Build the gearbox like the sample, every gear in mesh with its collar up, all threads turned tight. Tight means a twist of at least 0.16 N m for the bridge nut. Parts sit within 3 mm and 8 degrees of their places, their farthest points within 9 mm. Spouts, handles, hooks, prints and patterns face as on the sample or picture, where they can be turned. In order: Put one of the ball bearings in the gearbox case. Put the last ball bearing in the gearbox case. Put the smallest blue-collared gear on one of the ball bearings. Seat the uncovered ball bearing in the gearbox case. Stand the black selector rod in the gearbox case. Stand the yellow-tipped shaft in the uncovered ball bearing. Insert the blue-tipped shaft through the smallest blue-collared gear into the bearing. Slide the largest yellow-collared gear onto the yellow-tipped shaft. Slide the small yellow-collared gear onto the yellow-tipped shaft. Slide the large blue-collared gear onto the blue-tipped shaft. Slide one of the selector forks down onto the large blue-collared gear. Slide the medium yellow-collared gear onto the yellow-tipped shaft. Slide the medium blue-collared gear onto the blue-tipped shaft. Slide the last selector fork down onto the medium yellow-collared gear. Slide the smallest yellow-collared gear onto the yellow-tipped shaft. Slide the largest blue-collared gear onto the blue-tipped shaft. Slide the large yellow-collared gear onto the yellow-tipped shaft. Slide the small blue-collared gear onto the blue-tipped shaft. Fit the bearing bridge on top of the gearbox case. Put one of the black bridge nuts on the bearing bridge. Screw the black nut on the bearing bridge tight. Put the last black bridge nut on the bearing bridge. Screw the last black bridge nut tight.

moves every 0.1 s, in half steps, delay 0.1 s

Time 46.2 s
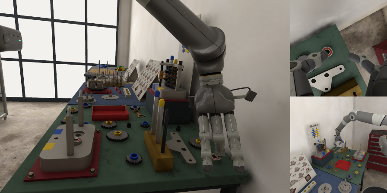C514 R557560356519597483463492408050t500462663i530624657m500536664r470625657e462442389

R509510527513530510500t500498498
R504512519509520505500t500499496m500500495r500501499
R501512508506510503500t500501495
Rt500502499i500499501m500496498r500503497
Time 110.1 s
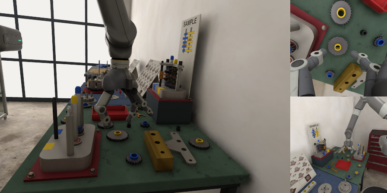C514 R483558388502600501578498562063t500456676i530625657m500542678r470621660e440400373

R500528500
R500532500
R498528500
R500518500
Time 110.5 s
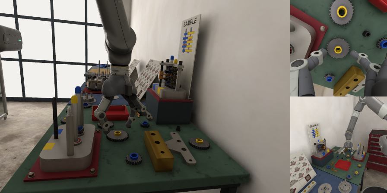C514 R483563388502600502578498562063t500456676i530625657m500542678r470621660e444404374

R500510500
R500508500t500504500m500496500r500503497
R500506500t500505500m500490500
Rt500505500m500495500
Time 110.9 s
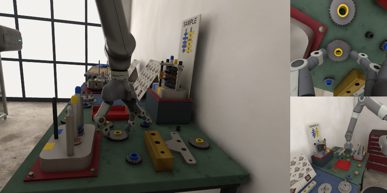C514 R482567388502600501578498562062t500456676i530625657m500542678r470621660e445406375

R500502500t500505500m500500501r500504496
R500504500t500505500m500501500
Rt500505500
Rt500506500
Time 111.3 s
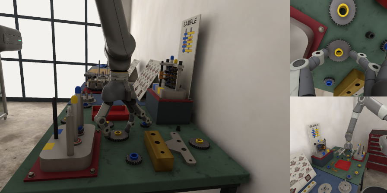C514 R482567387502600501578498562057t500460676i530625657m500540679r470620661e446406375

Rt500504499i500499501m500493499r500504496
Rt500508498i500495505m500484497r500501499
Rt500513496i500493506m500475494r500497502
Rt500513497i500492506m500475494r500494504
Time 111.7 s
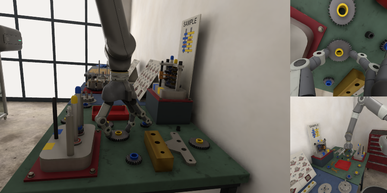C514 R483567388502600501578497562052t500464675i530623659m500539678r470619662e446406375

R498502500t500512497i500490507r500494505
R498490500i500493505r500497502
R498472500i500497502r500499501
R500436500
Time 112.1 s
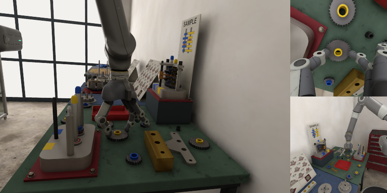C514 R482566388502600501578498562051t500463676i530607671m500538678r470610669e445406375

R500406500i500502499r500497502
R498388500
R500380498
R498380498
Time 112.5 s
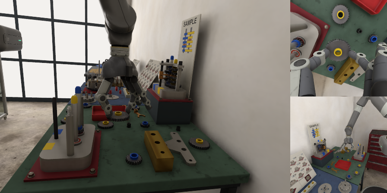C514 R482545388502600501578497562051t500463676i530607671m500538678r470607671e434393372

R495384493
R481404477500506502500
R465428457500512502500
R448452435500516502500
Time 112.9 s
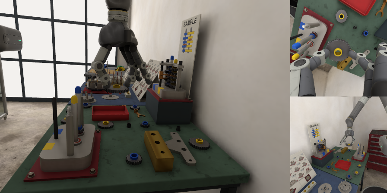C514 R479522384502600501580497560051t500463676i530608670m500538678r470607671e416379372

R436466417500520502500
R429474412500522502500
R430480414500522502500
R442494430500518502500
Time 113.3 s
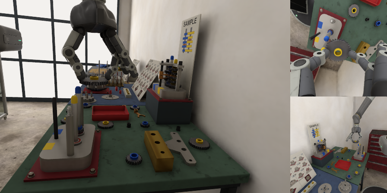C514 R465515366502600501588498547051t500463676i530608670m500538678r470607671e401372370

R458510448498512502500
R478522471498508502500e506506483
R493524489
R498514498
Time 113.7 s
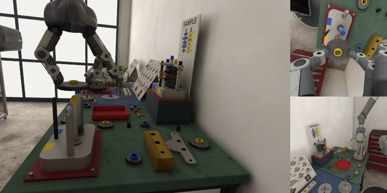C514 R457518356502600501592498539051t500463676i530608670m500538678r470607671e396371368

hold
hold
hold
R502508500
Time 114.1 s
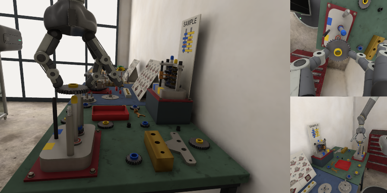C514 R457520356501600500592499539051t500463676i530608670m500538678r470607671e398372367

R502518500
R502522502
R500522500
R498526500
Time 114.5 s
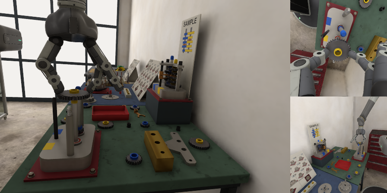C514 R458524357501600500592499539051t500463676i530608670m500538678r470607671e401373365

R500530500
R500548500
R500568500
R500584500
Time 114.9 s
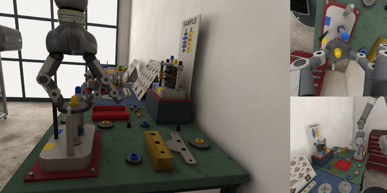C514 R458534356501600500592499539051t500463676i530608670m500538678r470607671e408377362

R500586500
R498570502
R500546502
R500526500
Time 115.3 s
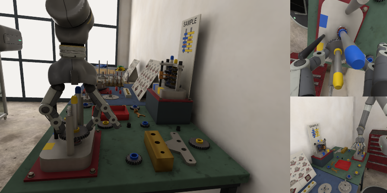C514 R458551356501600500592499539051t500463676i530608670m500538678r470607671e423388359

R500514500
hold
R500498500
hold
